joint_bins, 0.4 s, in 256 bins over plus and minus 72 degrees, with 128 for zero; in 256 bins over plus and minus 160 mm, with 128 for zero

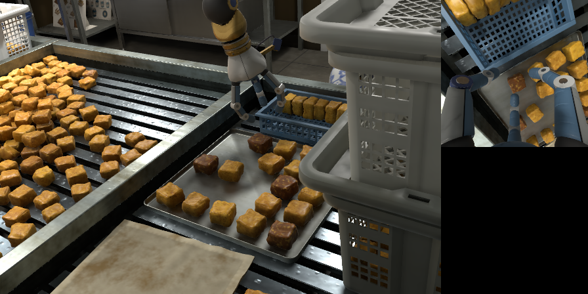R joints 44 42 43 81 -13 78 -36, 528 -95 93, -15 26 -95, 84 55 2, 58, tips 0 -38 147, 32 18 147, -32 19 146. Torso joints 388. Base. Camera 1372 419 590, -68 -52 -51, -56 82 -10

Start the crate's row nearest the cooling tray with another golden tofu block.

115 151 128 89 126 130 116 106 128 128 128 128 128 128 128 128 128 128 128 128 128
